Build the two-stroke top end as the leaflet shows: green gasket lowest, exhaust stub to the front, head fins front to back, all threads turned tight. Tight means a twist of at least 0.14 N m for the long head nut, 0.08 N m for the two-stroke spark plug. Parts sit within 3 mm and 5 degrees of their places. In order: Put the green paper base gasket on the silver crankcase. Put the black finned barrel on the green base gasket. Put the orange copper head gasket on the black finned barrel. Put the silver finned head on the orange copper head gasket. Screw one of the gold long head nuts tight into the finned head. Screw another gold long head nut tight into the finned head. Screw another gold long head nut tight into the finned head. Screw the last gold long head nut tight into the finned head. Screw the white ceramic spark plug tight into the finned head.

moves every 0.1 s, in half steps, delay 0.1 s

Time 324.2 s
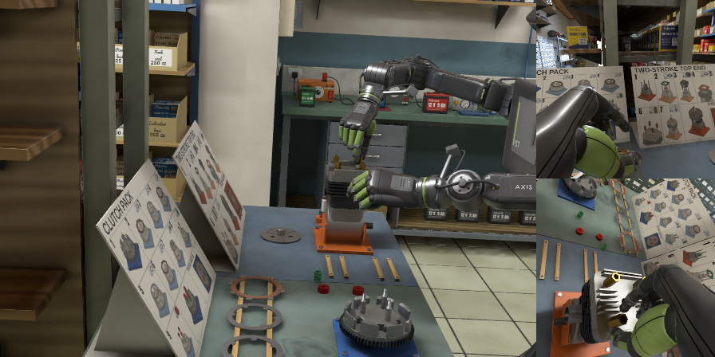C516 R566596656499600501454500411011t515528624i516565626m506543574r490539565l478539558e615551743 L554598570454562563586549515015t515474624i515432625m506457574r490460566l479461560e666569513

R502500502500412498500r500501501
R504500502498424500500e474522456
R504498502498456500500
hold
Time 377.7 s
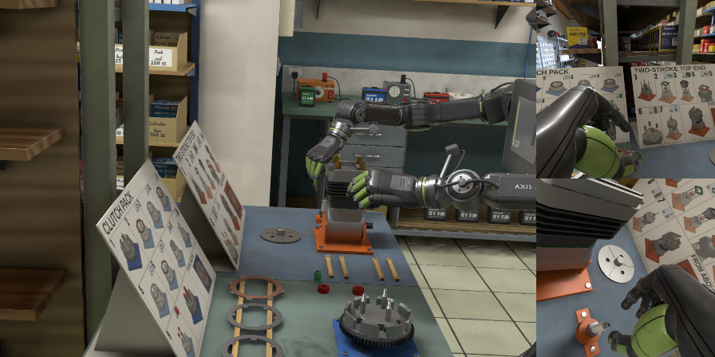C516 R548626686499600501428500430017t515524624i515570625m507544574r490540566l478539559e622583751 L554598571454563563586549515015t515474624i515432625m506457574r490460566l479461560e666569513

R502498502
hold
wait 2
R504498500
R504498500500500498500
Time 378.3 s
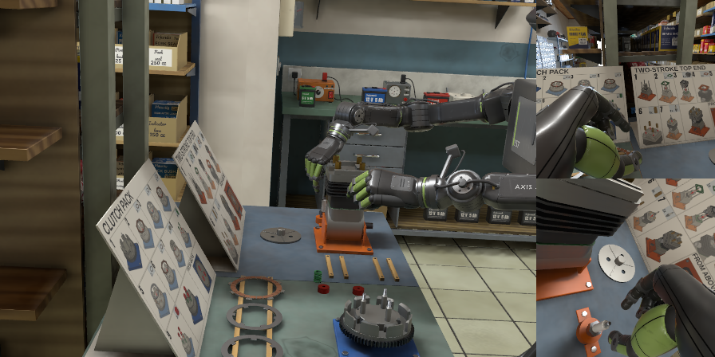C516 R547627686499600500428499430017t515524624i515570625m507544574r490540566l478539559e623584751 L554598570454563563586549515015t515474624i515432625m506457574r490460566l479461560e666569513

hold
hold
hold
R508514498500498502500
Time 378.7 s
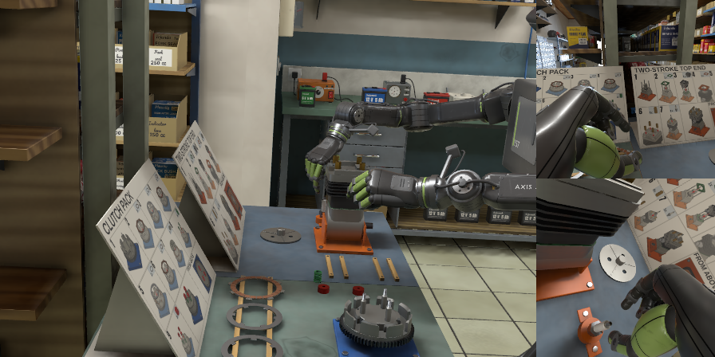C516 R548627686500600500428500430017t515524624i515570625m507544574r490540566l478539559e623584751 L554598570454563563586549515015t515474624i515432625m506457574r490460566l479461560e666569513

R512528498500496502500
R510536500500496500500
R504532502
R502526502
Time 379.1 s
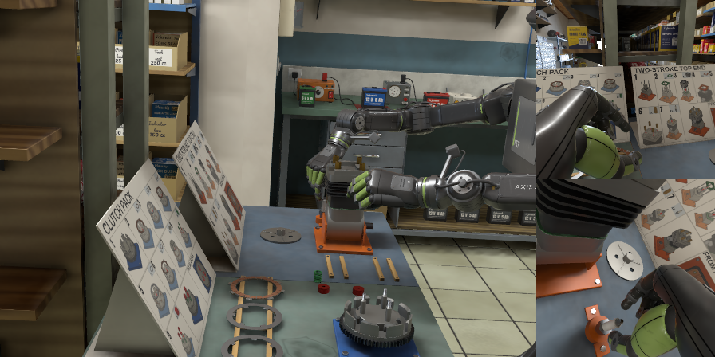C516 R549633685500600500430500429017t515524624i515570625m507544574r490540566l478539559e624586751 L554598570454563563586549515015t515474624i515432625m506457574r490460566l479461560e666569513

R502518502
R502508500
hold
hold
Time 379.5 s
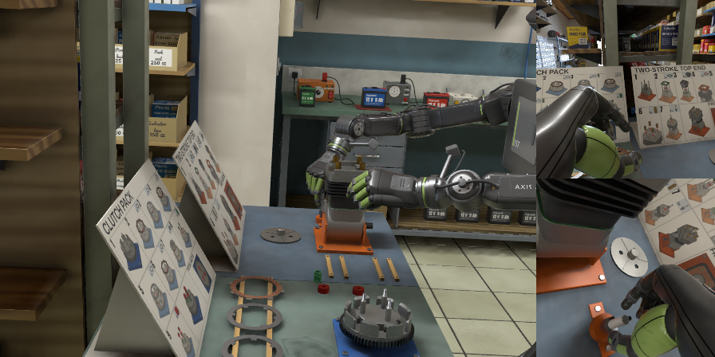C516 R549636685500600500430500429017t515524624i515570625m507544574r490540566l478539559e624588750 L554598570454563563586549515015t515474624i515432625m506457574r490460566l479461560e666569513

Rt500504500i500496500
hold
R502498502t500504500
Rt500504500i500496500
hold
Rt500503500i500496500
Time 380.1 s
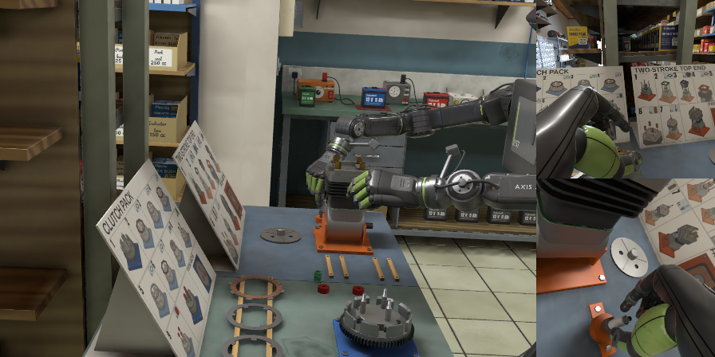C516 R549636685500600500430500429010t515529624i515565625m507544574r490540566l478539559e624588750 L554598570454563563586549515015t515474624i515432625m506457574r490460566l479461560e666569513

Rt499503500i500496500
Rt499503500i500496500
Rt500504500i501496500
Rt500504500i500496500
